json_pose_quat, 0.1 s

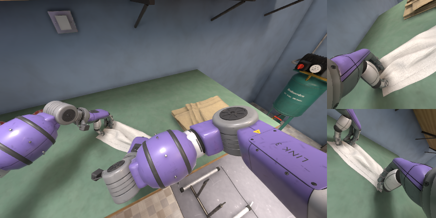R 449 56 21, 27 -6 -96, 93 -22 28, 2, tips 15 40 124, 21 56 125, 4 57 126, -12 55 121. L 590 225 16, 1 -1 -100, -86 50 -2, 36, tips 15 -19 125, 21 -68 125, 4 -73 125, -12 -65 122. Base. Head -5 42. Camera 176 -7 497, 74 -6 -67, -9 -100 0
{"right": {"position": [0.449, 0.056, 0.021], "rotation": [0.107, 0.777, 0.614, 0.089], "gripper": 0.002, "thumb": [0.015, 0.040, 0.124], "index": [0.021, 0.056, 0.125], "middle": [0.004, 0.057, 0.126], "ring": [-0.012, 0.055, 0.121]}, "left": {"position": [0.590, 0.225, 0.016], "rotation": [0.003, -0.499, 0.866, -0.008], "gripper": 0.036, "thumb": [0.015, -0.019, 0.125], "index": [0.021, -0.068, 0.125], "middle": [0.004, -0.073, 0.125], "ring": [-0.012, -0.065, 0.122]}, "base": [0.000, 0.000, 0.000], "head": [-0.087, 0.734]}

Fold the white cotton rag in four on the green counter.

{"right": {"position": [0.454, 0.054, 0.023], "rotation": [0.136, 0.790, 0.589, 0.101], "gripper": 0.019, "thumb": [0.015, 0.026, 0.125], "index": [0.021, 0.064, 0.125], "middle": [0.004, 0.064, 0.125], "ring": [-0.012, 0.062, 0.121]}, "left": {"position": [0.590, 0.226, 0.012], "rotation": [0.003, -0.499, 0.867, -0.009], "gripper": 0.033, "thumb": [0.015, -0.021, 0.125], "middle": [0.004, -0.072, 0.125]}, "head": [-0.088, 0.734]}
